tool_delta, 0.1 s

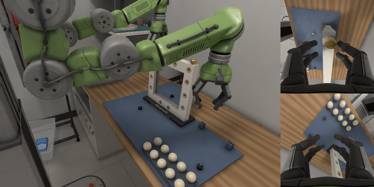R 239 323 508, 0 100 1, -98 0 22, 36, tips 18 -26 146, 18 26 147, -18 26 147, -18 -26 146. L 100 264 955, 0 100 0, 83 0 56, 52, tips 19 34 147, 18 -34 146, -18 -34 146, -18 34 146. Base. Camera 1391, 1 50 87, 100 -2 0

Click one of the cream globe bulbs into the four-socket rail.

R541495530500501469501t500500500i500500500m500500500r500500500 L500501513500500500492t500495500i500506500m500505500r500495500 B500500500
